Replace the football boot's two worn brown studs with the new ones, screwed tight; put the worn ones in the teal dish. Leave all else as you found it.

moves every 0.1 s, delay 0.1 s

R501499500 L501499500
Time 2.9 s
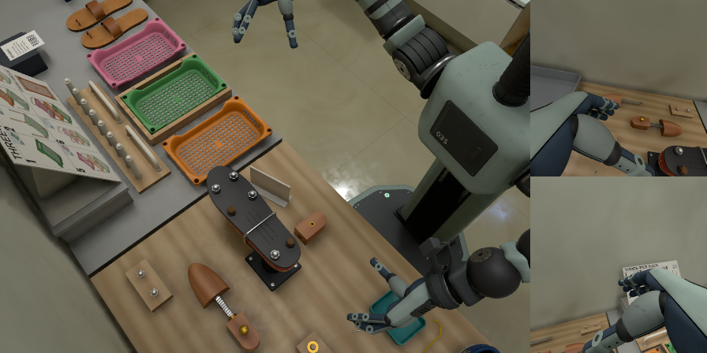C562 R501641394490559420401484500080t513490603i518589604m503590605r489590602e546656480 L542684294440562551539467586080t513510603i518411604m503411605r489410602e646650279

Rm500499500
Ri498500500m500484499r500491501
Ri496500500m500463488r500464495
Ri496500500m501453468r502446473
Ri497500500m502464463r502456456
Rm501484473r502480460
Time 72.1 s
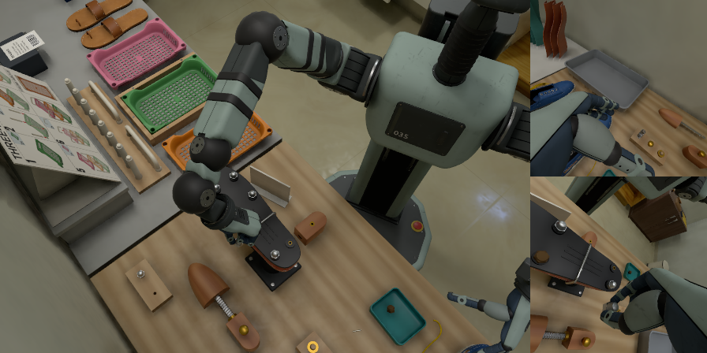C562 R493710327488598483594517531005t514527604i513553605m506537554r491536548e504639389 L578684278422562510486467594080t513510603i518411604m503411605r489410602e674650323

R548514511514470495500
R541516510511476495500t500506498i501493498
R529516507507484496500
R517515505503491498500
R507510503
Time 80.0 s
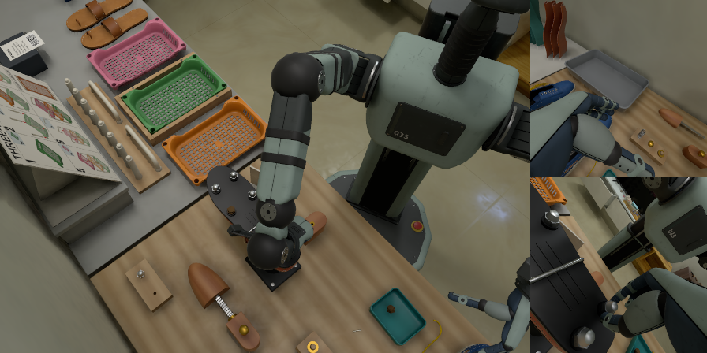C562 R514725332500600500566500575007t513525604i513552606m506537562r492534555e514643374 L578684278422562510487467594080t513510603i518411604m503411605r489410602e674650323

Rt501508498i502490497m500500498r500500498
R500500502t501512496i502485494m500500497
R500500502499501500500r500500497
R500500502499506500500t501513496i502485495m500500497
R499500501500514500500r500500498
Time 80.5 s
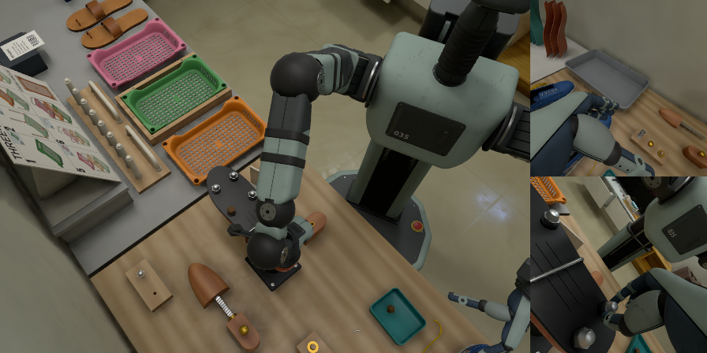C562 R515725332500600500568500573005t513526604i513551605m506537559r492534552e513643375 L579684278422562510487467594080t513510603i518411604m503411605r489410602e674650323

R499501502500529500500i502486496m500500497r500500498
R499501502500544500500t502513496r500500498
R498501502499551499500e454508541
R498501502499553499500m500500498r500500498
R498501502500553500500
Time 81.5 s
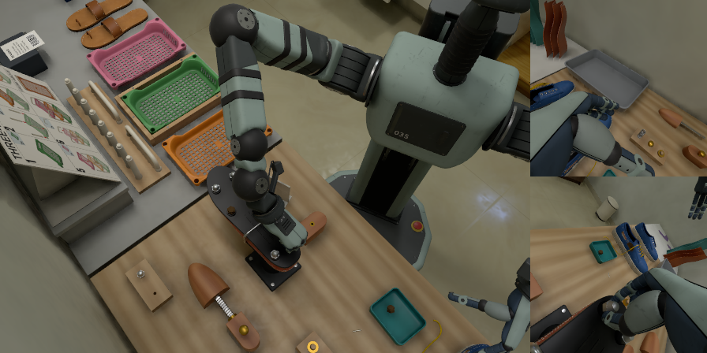C562 R515725331500600500573500431004t512527604i514551606m506537554r492535547e486649410 L578684278422562510487467594080t513510603i518411604m503411605r489410602e674650323

R499502503500553500500t503512497m500501499r500501500
R499502503500553501500
R500502502499553501500
R500502502499551501500e532473467
R500501502499550500500e537478458
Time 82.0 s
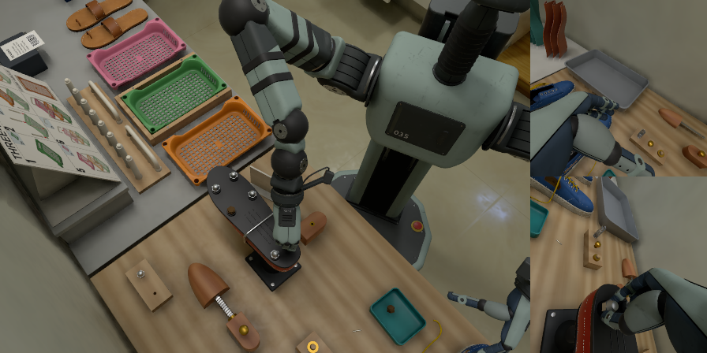C562 R514726331500600500478500402005t512527604i514551605m506538553r492536547e494639408 L578684278422562510487467594080t513510603i518411604m503411605r489410602e674650323

R500501502499550500500
R501501501499541500500t503513496
R501501501499529501500
R500501502500516500500
hold
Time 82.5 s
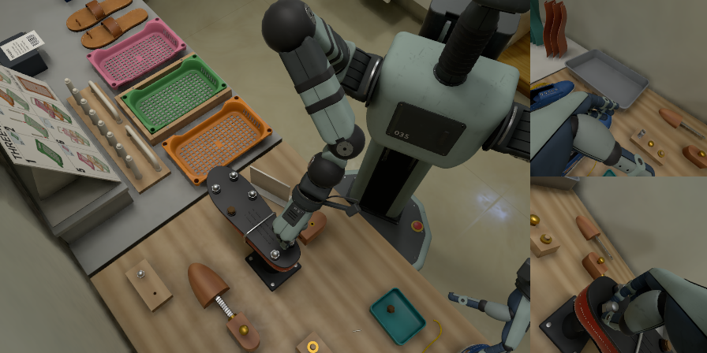C562 R514726332500600500426500433005t512527604i514551605m506538553r492536547e512632392 L579684278422562510487467594080t513510603i518411604m503411605r489410602e674650323

R500501501t505513495i501486495
hold
Rt504512496i501488496
R500501501500501500500t501506499i501494499
Rt499500500i501500500
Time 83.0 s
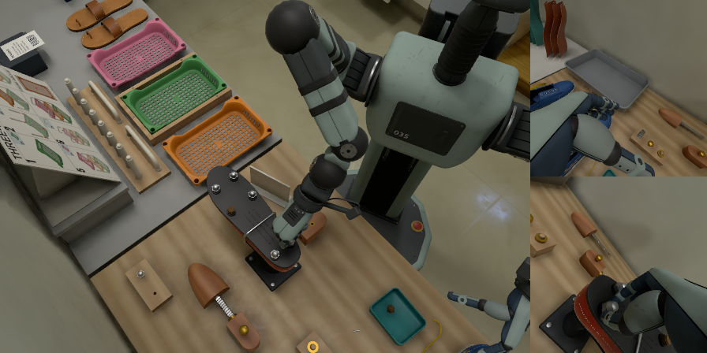C562 R514726332500600500425500434005t513526604i513551605m506538553r492536547e512632392 L578684278422562510487467594080t513510603i518411604m503411605r489410602e674650323

Rt499499500i501500500
R501501501500498500500i501501500
R500500502500493501500t500499500
R500500502500487501500t500498500i500502499
R499500502501475500500t500494500i500506499m500500502r500500501e467511522
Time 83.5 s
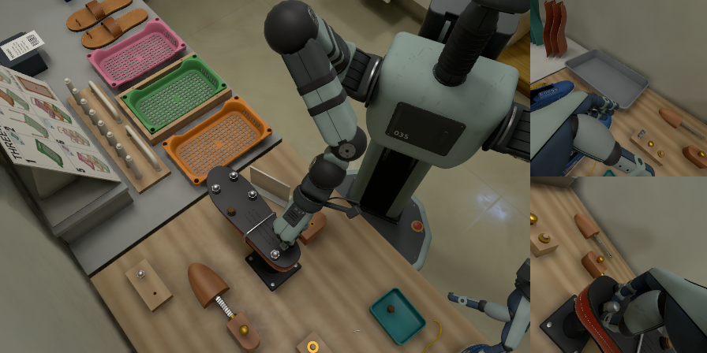C562 R514726332500600500431500428009t512524604i514553606m506538553r492536547e510632394 L578684278422562510487467593080t513510603i518411604m503411605r489410602e674650323

R499500502501461500500t500495500i499507499m500499505r500499504
R498500502501453500500r500499504
R498500502500450500500i499502500m499500505r500499505
R499500501501449500500i499500501m499500505r500499504
R500500501501448500500r500499504
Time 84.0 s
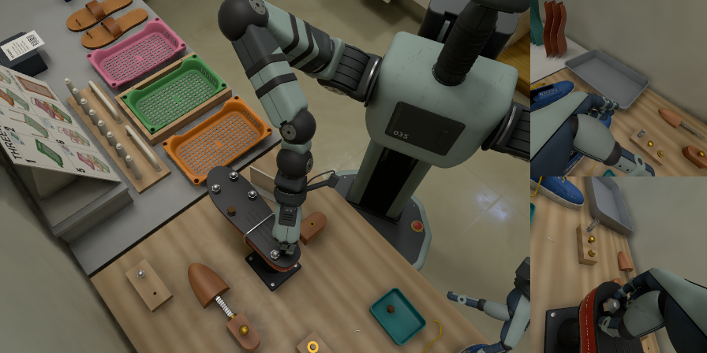C562 R514726332500600500503500400016t512519604i513560605m505537559r492534553e487646413 L578684279422562510487467594080t513510603i518411604m503411605r489410602e674650323

R501500500500447500500m500500502
R501500501500447500500m500500501
R500499501500447500500m500500501
R501499501501447500500e506500469
R502499500501447500500
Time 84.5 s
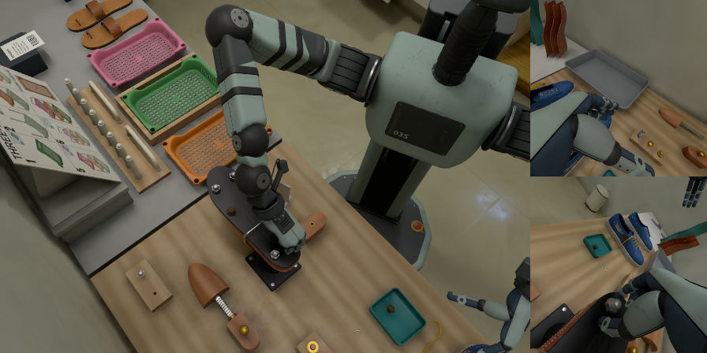C562 R514726332500600500583500444016t512519604i512560606m505537562r492534555e484651409 L578684278422562510486467594080t513510603i518411604m503411605r489410602e674650323

R502499500500448500500
R502499501500448500500
R502498502500448500500
R502498501501447500500t500503500i500495499
R502499501501447500500t500505500i500494499
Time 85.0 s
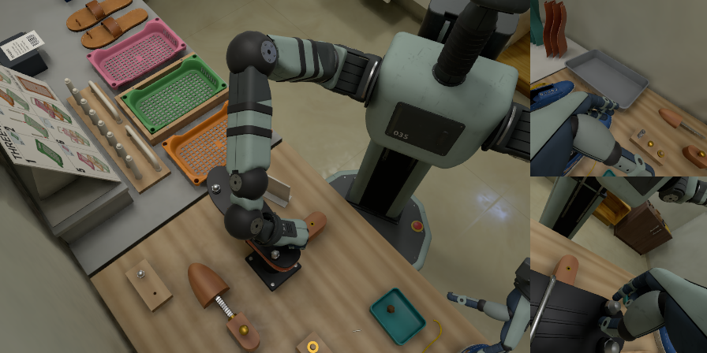C562 R514726332500600500594500534015t512520604i512559606m505537562r492534555e499646385 L578684278422562510486467594080t513510603i518411604m503411605r489410602e674650323

R502500501500455500500i500494500
R501500501500469500500t500504500
R500499502500483500500t500503500i500496500
R499499502500493500500t501503500i501494500
Rt501499500
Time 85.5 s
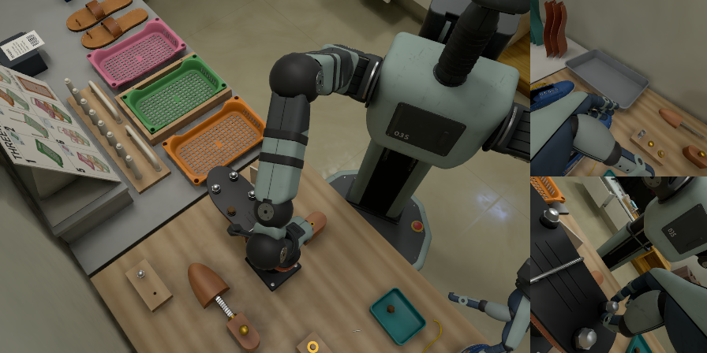C562 R514726332500600500566500575007t512524604i513552606m505537562r492534555e514643374 L579684278422562510487467594080t513510603i518411604m503411605r489410602e674650323

Rt501502499i501497499
Rt501508498i501492497m500500499r500500499
R499500501500504500500t501513497i502487495m500500497r500500497
R499500501500511500500t501514496i502486495
R499500501499523500500i503485494m500500497
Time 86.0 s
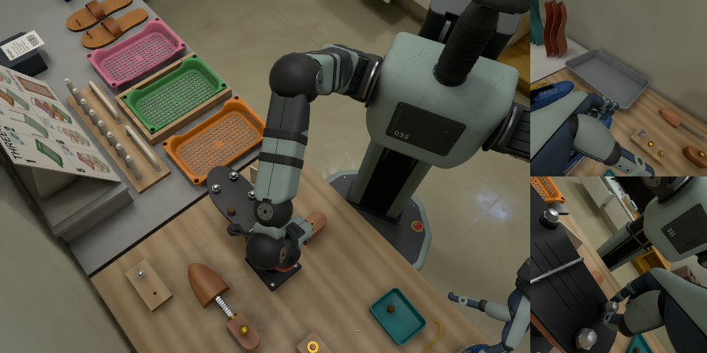C562 R514726332500600500571500571005t513526604i513551605m505537560r492534553e512644375 L579684278422562510487467594080t513510603i518411604m503411605r489410602e674650323

R499500502499538500500m500500497r500500498
R498500502500548500500i502486495r500500498
R498500502500552500500m500500497r500500498
R498500502500553500500
R498501502499554500500t504512496m500500498r500500498e470508547
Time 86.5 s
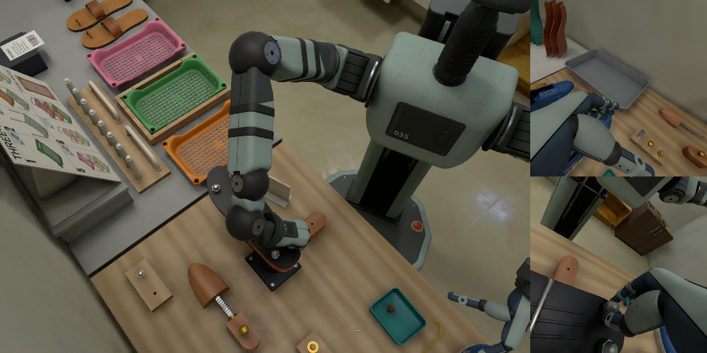C562 R514726332500600500600500498004t511527604i513551605m505537556r492534551e492647395 L578684278422562510487467594080t513510603i518411604m503411605r489410602e674650323

R498501502499554500500m500500498
R498501502499553500500
R498501502499553500500t504511497m500500498r500501498
R498501502500553500500
R498501503500553500500
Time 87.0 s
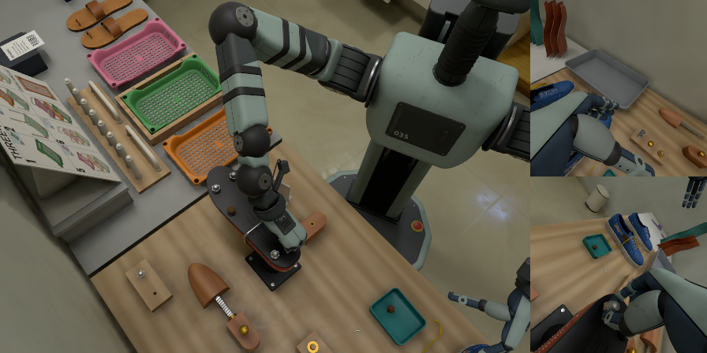C562 R514726331500600500557500418004t513528604i513552605m505537553r492534548e485649414 L578684278422562510487467594080t513510603i518411604m503411605r489410602e674650323

R499501503499553500500e509487500
R499501503499553501500t501511497r500501499
R500501502499552501500
R500501502499551501500e537475460
R500500502499550500500
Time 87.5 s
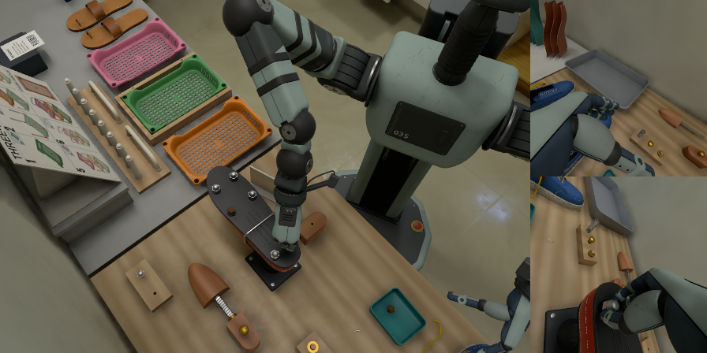C562 R514726332500600500468500405004t514527604i513551605m505537553r492536547e496637405 L578684278422562510487467594080t513510603i518411604m503411605r489410602e674650323

R500500501499545500500
R500500501499533501500
R501500501499521500500t500508497i501491497
R500500502500511500500t501502500i500499500
Rt501500500i500501500
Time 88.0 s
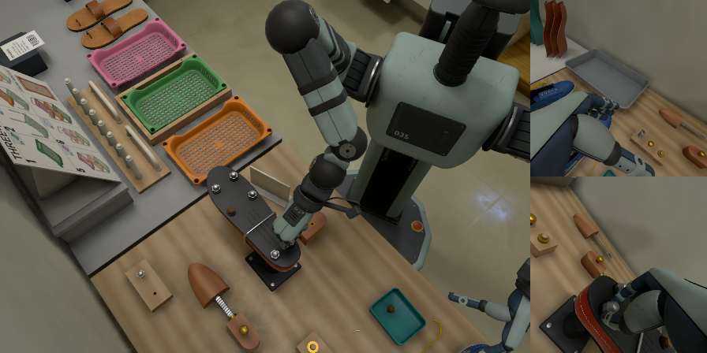C562 R514726332500600500425500434005t512526604i513551605m505537553r492536547e513632392 L578684278422562510487467594080t513510603i518411604m503411605r489410602e674650323

R500500502500499500500t502500500i500501500
R500500501500495500500t501500500i500501500e491504502
R499500501500489500500t501499500i500501500
R499500501500480500500t501496500i500504500
R499500502501466500500t500493500i500506500m500499503r500499504
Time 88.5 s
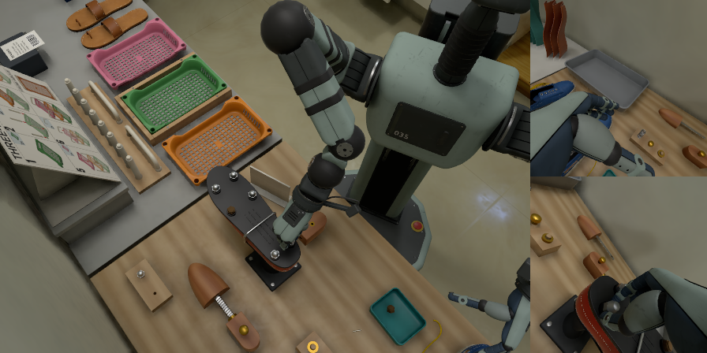C562 R514727332500600500436500424009t514524605i513554606m505537553r492536547e507633395 L579684278422562510487467594080t513510603i518411604m503411605r489410602e674650323

R499500502501456500500t499494500m500499506r500498505
R498500502501451500500t499497500m500499507r500498505
R498500502500450500500t499500500m500500505r500499505
R499500501500449500500m500500502r500500504
R500500501500447500500m500500502e478527513
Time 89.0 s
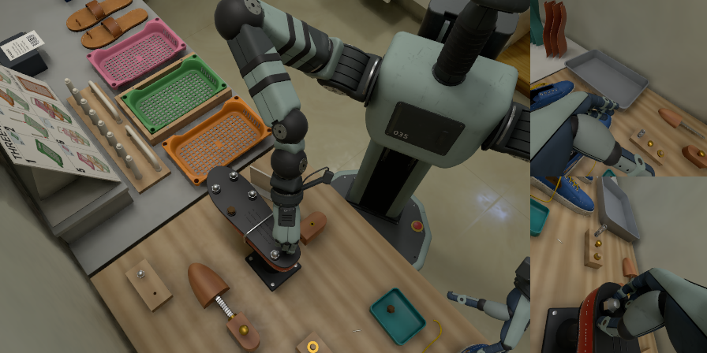C562 R514726332500600500514500401016t513519605i513560606m505536560r492533554e486647414 L578684279422562510487467594080t513510603i518411604m503411605r489410602e674650323

R501500500501447500500
R501499500501447500500
R501499500500447500500m500501501
R502499501500447500500
R502499501500448500500
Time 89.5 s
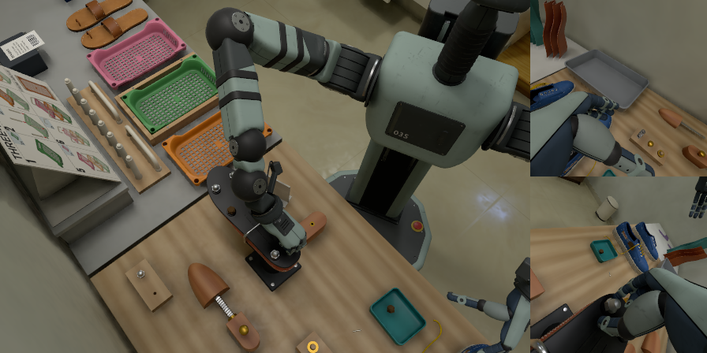C562 R514726332500600500589500454016t513519605i513560606m505536562r492534555e485650406 L578684278422562510486467594080t513510603i518411604m503411605r489410602e674650323

R502498501500448500500
R502499501501447500500
R502499501501447500500t500502500i500496500
R502499501500448500500t500505500i500493500
R501499501500451500500t500505500
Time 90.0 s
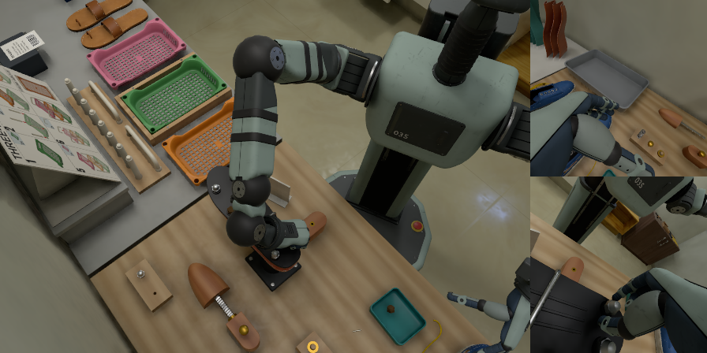C562 R514726331500600500593500536014t513520605i513558606m505537562r492534555e498646387 L578684278422562510486467594080t513510603i518411604m503411605r489410602e674650323

R501499502500463500500t500505500i500493500
R501499502500477500500t500504500
R499500502500490501500t500504500i500498499
Rt500503499i501494498
R499500501500500500500t500508497i502489496m500500499r500500499
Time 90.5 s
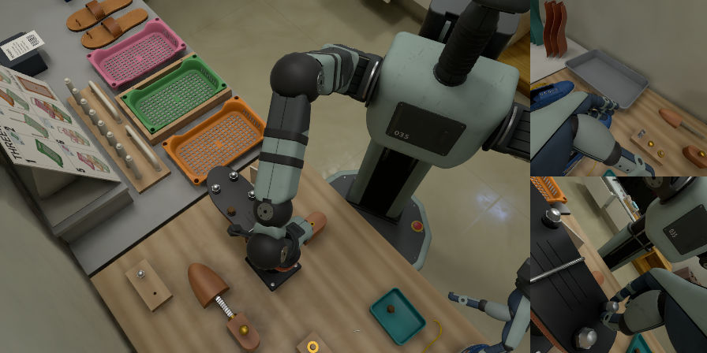C562 R514726332500600500566500575006t513526605i513552606m505537562r492534555e514643374 L578684278422562510487467594080t513510603i518411604m503411605r489410602e674650323

Rt501513496i503483495m500500497r500500497
R500500501500502500500t501513496i503483494
R499499501500508500500m500500497
R499499502500517500500m500500497r500500498
R499500502499532500500r500500498
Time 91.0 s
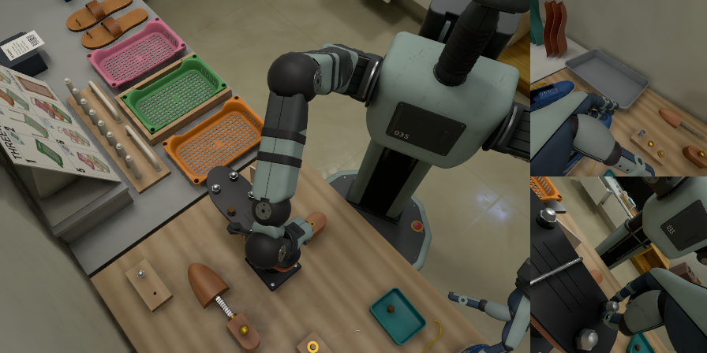C562 R514726332500600500574500567005t512526604i513551606m505537558r492534552e511644376 L579684278422562510487467594080t513510603i518411604m503411605r489410602e674650323

R498500502499545500500m500500497r500500498
R498499502499551499500
R498500502500553500500t503513496m500500498r500500498
R498500502500553500500t504513496m500500498
R498500502500553500500
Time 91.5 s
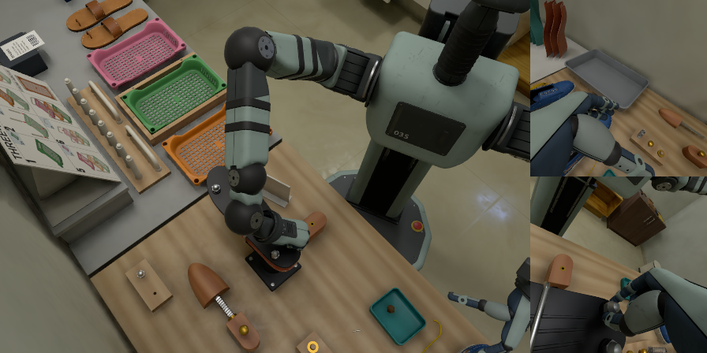C562 R515726332500600500599500486004t511527604i513551606m506537555r492534549e490647397 L578684278422562510487467594080t513510603i518411604m503411605r489410602e674650323

R498500502499553500500t505513496m500500498r500501499e477511543
R498501502499553500500
R498501503499553500500
R498501503500554500500
R499501503500554501500t503512496m500501500r500501499
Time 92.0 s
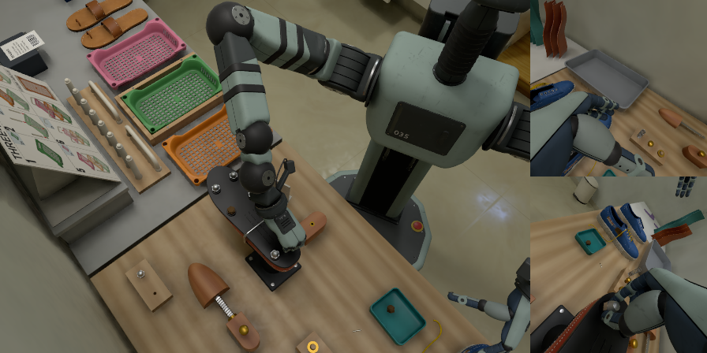C562 R515726331501600500547500412004t513527604i513552606m506537553r492535548e484650415 L578684278422562510487467594080t513510603i518411604m503411605r489410602e674650323

R499500503499553501500
R499500503499551501500
R500500502499550500500e533474465
R500500502499550500500e540478455
R501499501499549500500
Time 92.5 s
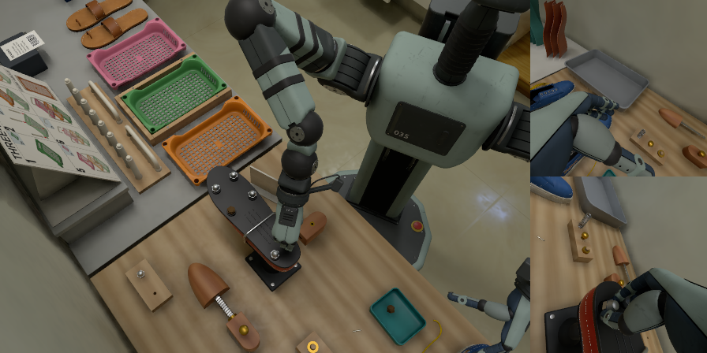C562 R514726332501600500458500409005t514527604i513551606m506538553r492536547e498637403 L578684278422562510487467594080t513510603i518411604m503411605r489410602e674650323

R501499501499539501500
R501499501499526501500t501510497i502487496
R500499502499514500500t501504499i501495499
R500499502500506499500t501500500i500501500
R500499501500501500500t501500500
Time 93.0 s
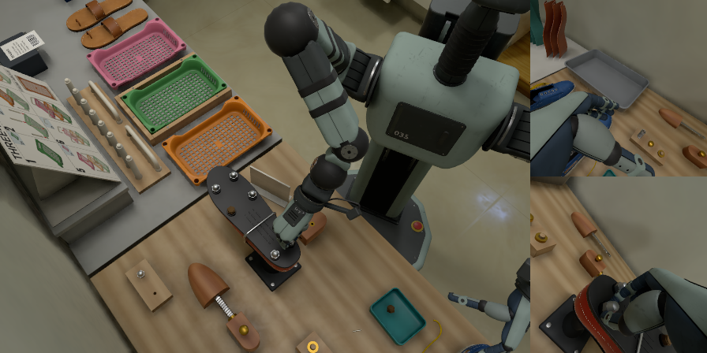C562 R514726332500600500424500435006t513526604i514552606m506538553r492536547e512632391 L578684278422562510487467594080t513510603i518411604m503411605r489410602e674650323

R500500501500497500500t501499500i500501500
R500500501500491500500
R499500501500485500500t501497500i500502500e479507512
R499500502501472500500t500494500i499508499m500500502r500499502
R499500502501459500500t499494500i499507499m500499505r500499504
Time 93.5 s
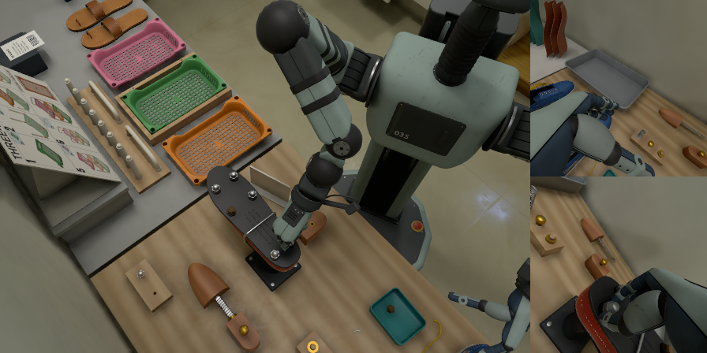C562 R515727332500600500441500419011t514522604i513555606m506538553r492535547e504635397 L579684278422562510487467594080t513510603i518411604m503411605r489410602e674650323

R498500502501452500500t499496500i499504499m500498506r500499504
R498500502500450500500t499499500m500499506r500499505
R499500501500449500500m500500504r500499504
R500500501501448500500r500500504
R501500501501447500500m500500502r500500502e485521504
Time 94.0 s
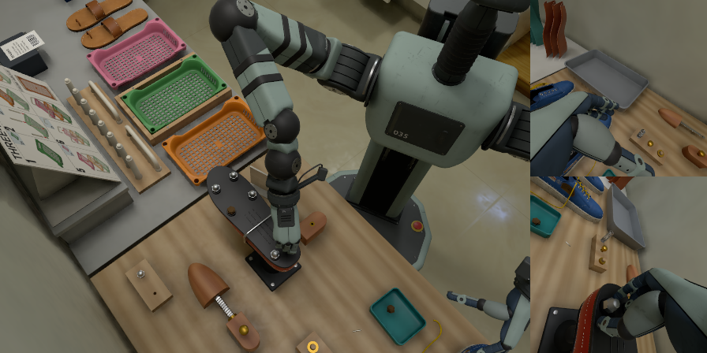C562 R514726332500600500526500403016t513519604i513560605m506537561r492534554e484650415 L578684279422562510487467594080t513510603i518411604m503411605r489410602e674650323

R502499500500447500500
R501499500500447500500
R501499501500447500500
R502499501501447500500
R502499501501447500500
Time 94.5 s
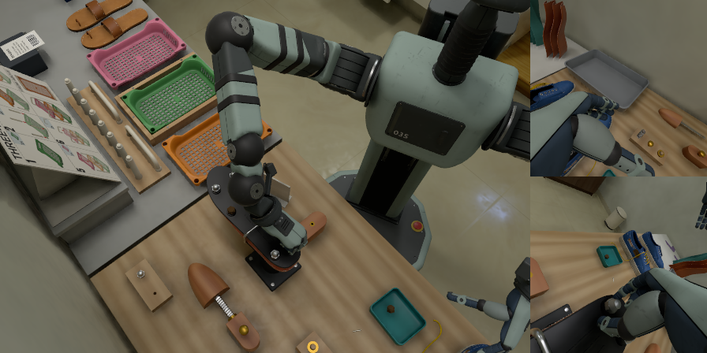C562 R514726332500600500593500464016t513519604i513560605m506536562r492534555e486651404 L578684278422562510486467594080t513510603i518411604m503411605r489410602e674650323

R502499501500448500500
R502499501500448500500
R502499501500448500500t500504500i500497500
R502499501500448500500t500505500i500496500
R502499501501458500500
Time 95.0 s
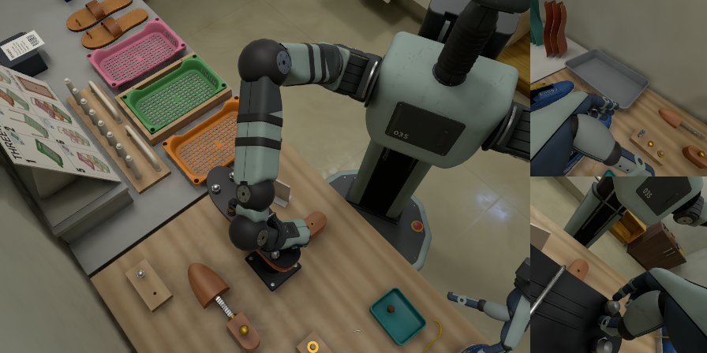C562 R514726332500600499584500554012t513522604i513557605m506536562r492534555e505644380 L578684278422562510486467594080t513510603i518411604m503411605r489410602e674650323

R501499501501471500500t499504500i500496500
R499499502500485500500t499504500i500496500
R499500502i500496500
Rt500499500i500496500
Rt500501500i500499500
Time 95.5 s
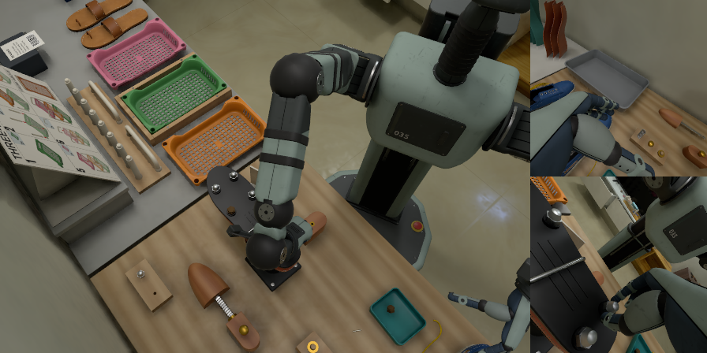C562 R514726332501600500566500575007t512525605i513553605m506536562r492534555e514643374 L578684278422562510487467594080t513510603i518411604m503411605r489410602e674650323

Rt501507498i501495498m500500499r500500499
Rt502513496i502490496m500500497r500500498
R499500501t501515495i502487495r500500497
R499500502i502488496m500500497
R499500502t501513496m500500497r500500498
Rr500500498
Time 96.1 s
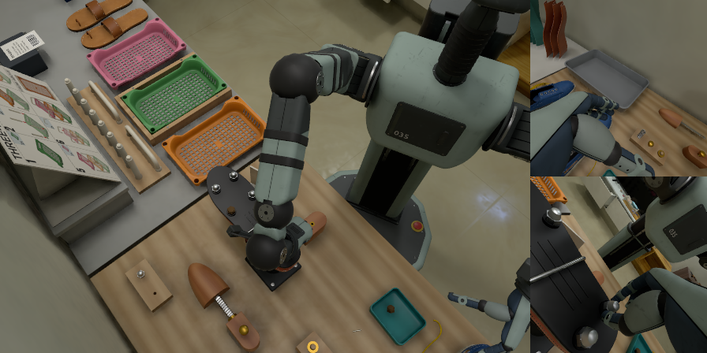C562 R514726332500600500566500575004t512527604i513552605m506537559r492534552e514643374 L578684278422562510487467594080t513510603i518411604m503411605r489410602e674650323

Rm500500497r500500498
hold
R499500502500502500500m500500497r500500498
R499500502500508500500
R499500502500518500500
R499500502499533500500m500501498r500501498
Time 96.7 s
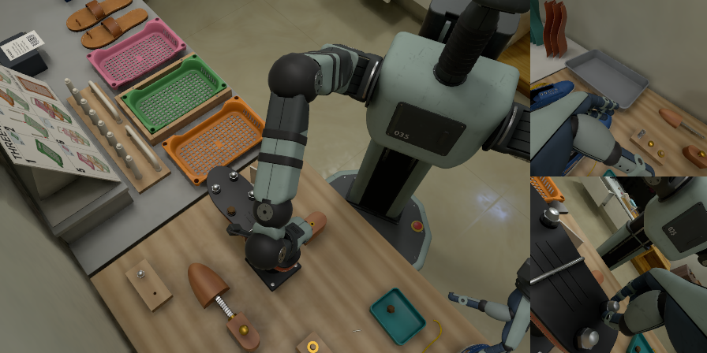C562 R514726332500600500572500569004t512527604i513552605m506537554r492534549e510644376 L579684278422562510487467594080t513510603i518411604m503411605r489410602e674650323

R499500502499546500500
R498500502500552500500
R498500503500552500500
R498500502499552500500t505512496r500501499
R499500502499553500500
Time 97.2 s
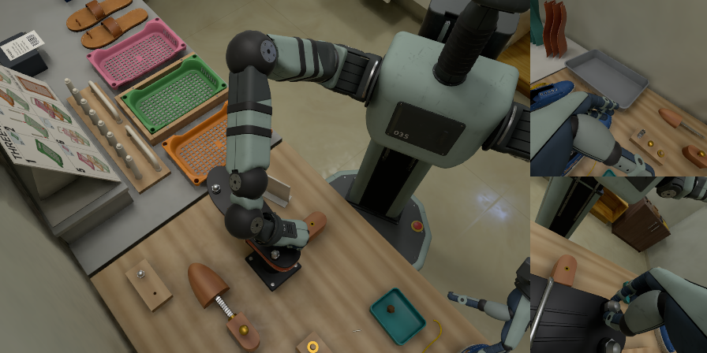C562 R514726332500600500600500494004t510528604i513552605m506538553r492535547e489648398 L578684278422562510487467594080t513510603i518411604m503411605r489410602e674650323

R498501502499553500500
R498501502499553500500
R499501502499553500500
R499501502500553500500
R499501502500552500500
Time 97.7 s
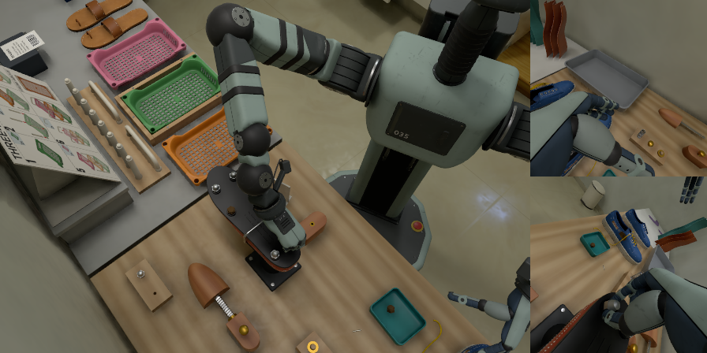C562 R514726332500600500553500415004t513529604i513553605m506538553r492536547e484650415 L578684278422562510487467594080t513510603i518411604m503411605r489410602e674650323

R499501502499552501500
R499500502499551501500
R500500501499551501500e535472463
R500500501499550501500e542475454
R500500500499548500500
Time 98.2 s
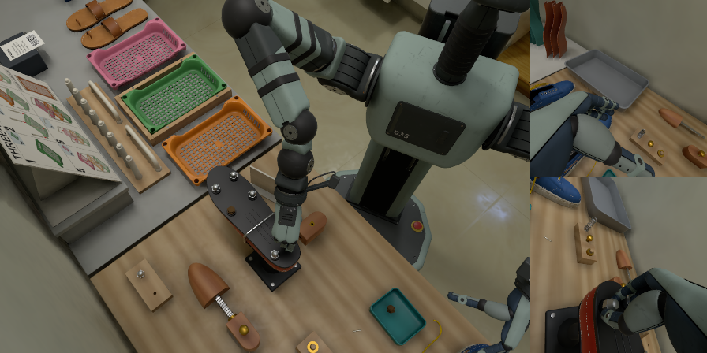C562 R514727332500600500465500406004t514528604i513552605m506538552r492536547e498637402 L578684278422562510487467594080t513510603i518411604m503411605r489410602e674650323

R500499500499538500500
R500499501499525500500t500509497i501491497
R500500501499513500500t500504499i500497499
R499500501500506499500t501500500i500501500
R499499502500501500500
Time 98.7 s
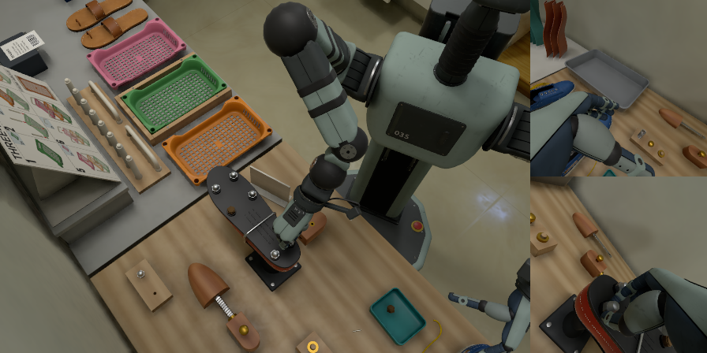C562 R514727332500600500425500434006t512526604i513552605m506538552r492536547e512632391 L578684278422562510487467594080t513510603i518411604m503411605r489410602e674650323

R499500502500497500500t502500500i500502500
R500500501500491500500t501500500
R500500501500483500500t501498500i500503500
R499500501501470500500t501496499i500503500e463514527
R498500502501458500500
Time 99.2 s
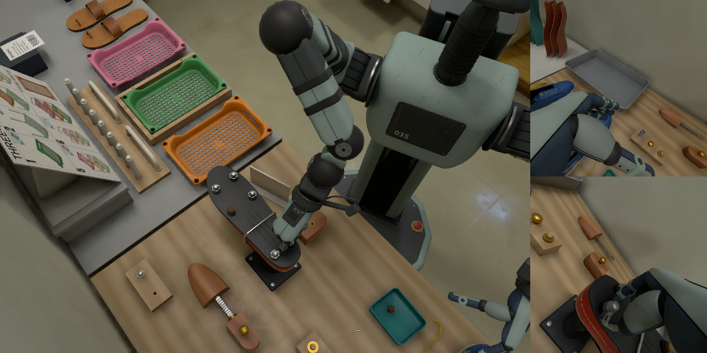C562 R514727332500600500437500422009t514524604i513555605m506538552r492536547e504635397 L579684278422562510487467594080t513510603i518411604m503411605r489410602e674650323

R498501502501452500500t500497500i500502500m500499503r500499503
R499500502500450500500t499498501i500502501m500499506r500499504
R500500501501449500500m500498506r500499504
R500499501501447500500i499502500m499500505r500499505
R501499501500447500500t499499500m499500504r500499505
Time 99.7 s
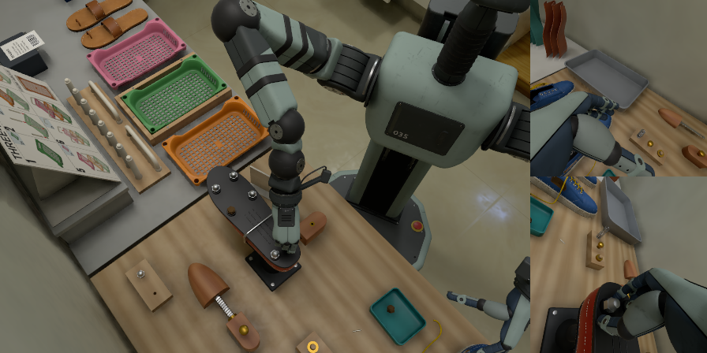C562 R514727332500600500509500400014t514520604i513558606m506536558r492535550e486648414 L578684279422562510487467594080t513510603i518411604m503411605r489410602e674650323

R501500501500447500500
R501500500500447500500m500500502
R501499500501447500500
R502499501501448500500
R502498501500448500500
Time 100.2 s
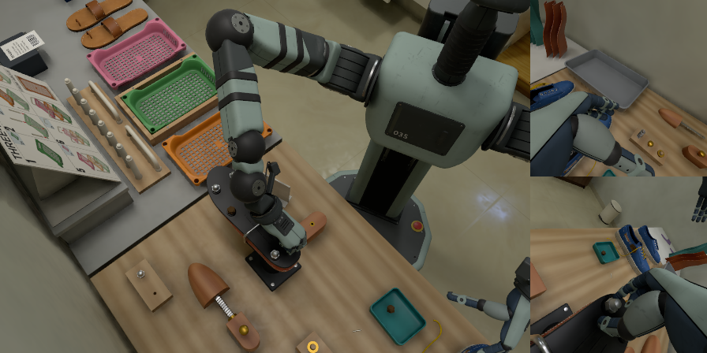C562 R514727332500600500586500449016t513519604i512560605m505536562r492534555e485651407 L578684278422562510486467594080t513510603i518411604m503411605r489410602e674650323

R502498501500447500500
R502499501501447500500t500501500
R502499501501448500500t499504500i500496500
R502499501500449500500t499505500
R501499501500459500500i500496500
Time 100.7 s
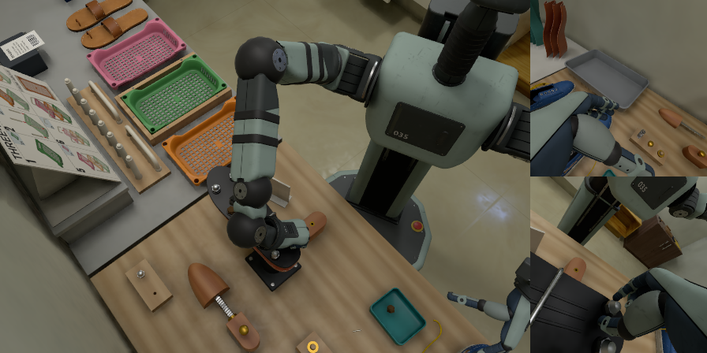C562 R514726332500600500588500548013t513521604i512558605m505536562r492534555e506644380 L578684278422562510486467594080t513510603i518411604m503411605r489410602e674650323

R501500502501473500500t500504500i500496500
R500500502500486500500t500504500i500496500
Rt500504500i500496500
Rt500499500i500495500
Rt500502500i500498500
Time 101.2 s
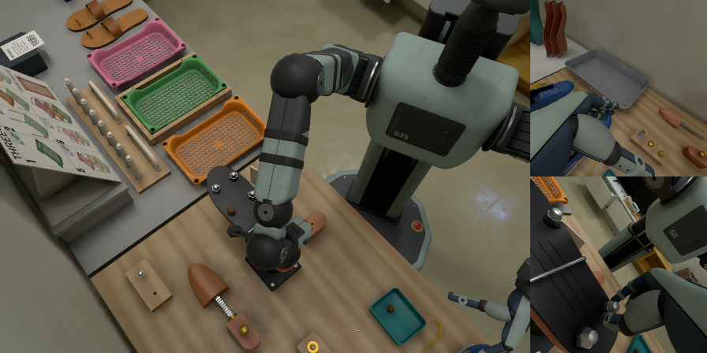C562 R514726332500600500566500575006t512526605i513553605m505536562r492534555e514644374 L578684278422562510487467594080t513510603i518411604m503411605r489410602e674650323

Rt501507498i501494498
R500500501500506500500t502514496i502489496m500500498r500500498
R500500501500514500500t502515495i502487495m500500497
R499499502500528500500r500500497
R499499502500542500500t501514495m500500497
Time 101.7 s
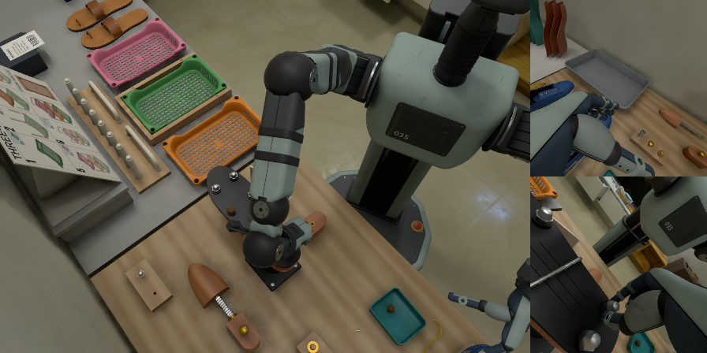C562 R514726332500600500580500560004t512527604i513551605m505536559r492534553e508644378 L578684278422562510487467594080t513510603i518411604m503411605r489410602e674650323

R499500502499550500500i502487496r500500498
R499500502499552500500t502514496m500500497r500500498
R499499502499552500500
R499500502500553499500t504513496m500500497r500500498
R499501502500553500500
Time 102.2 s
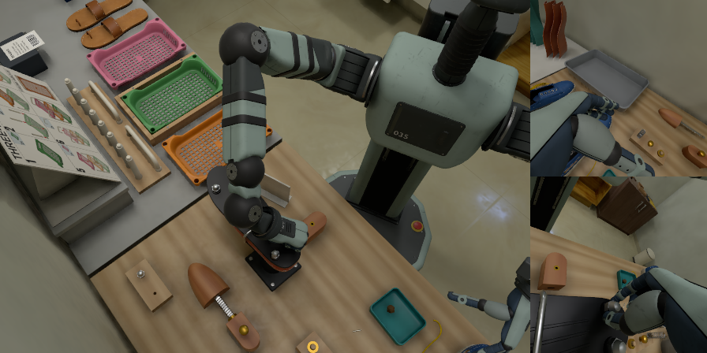C562 R514726332500600500596500473003t510528604i513552605m505536556r492534550e488649401 L578684278422562510487467594080t513510603i518411604m503411605r489410602e674650323

R498501502499553500500t505513496m500500498r500501498
R498501502499552500500
R498501502499552500500
R499501502500553501500t503512496m500501499r500501499
R499501502500553501500e513483494
